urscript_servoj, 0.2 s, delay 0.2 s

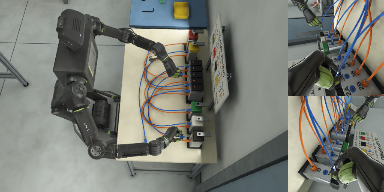R joints 43 59 -41 76 113 -44 -121, 618 -365 144, 81 -2 -58, 2 100 0, 2, tips 17 34 125, 16 58 126, 7 45 63, -10 43 56, -22 42 51. L joints 41 19 -38 93 43 -52 -68, 618 40 145, 81 1 -59, -1 100 1, 3, tips 15 -31 125, 16 -53 125, 6 -45 63, -11 -43 56, -22 -42 51. Torso joints 453. Base. Camera 441 -787 1607, -3 42 -91, 100 4 -1
servoj([0.7570, 1.0288, -0.7159, 1.3349, 1.9748, -0.7644, -2.1197]) # right
rq_move(249) # right
set_thumb([0.017, 0.034, 0.125]) # right
set_index([0.016, 0.058, 0.126]) # right
set_middle([0.007, 0.045, 0.063]) # right
set_ring([-0.010, 0.043, 0.056]) # right
set_little([-0.022, 0.042, 0.051]) # right
servoj([0.7153, 0.3387, -0.6666, 1.6269, 0.7435, -0.9101, -1.1935]) # left
rq_move(246) # left
set_thumb([0.015, -0.031, 0.125]) # left
set_index([0.016, -0.053, 0.125]) # left
set_middle([0.006, -0.045, 0.063]) # left
set_ring([-0.011, -0.043, 0.056]) # left
set_little([-0.022, -0.042, 0.051]) # left
set_torso([0.453])
set_base([0.000, 0.000, 0.0000])

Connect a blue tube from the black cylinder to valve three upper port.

servoj([0.7821, 0.9554, -0.7124, 1.2274, 1.9706, -0.7976, -2.1854]) # right
rq_move(254) # right
set_thumb([0.019, 0.046, 0.121]) # right
set_index([0.017, 0.046, 0.122]) # right
set_ring([-0.011, 0.043, 0.056]) # right
servoj([0.7315, 0.3192, -0.6785, 1.5294, 0.7912, -0.8451, -1.2609]) # left
rq_move(255) # left
set_thumb([0.019, -0.049, 0.120]) # left
set_index([0.019, -0.036, 0.118]) # left
set_middle([0.006, -0.044, 0.063]) # left
set_ring([-0.011, -0.043, 0.055]) # left
set_base([0.000, 0.000, -0.0002])
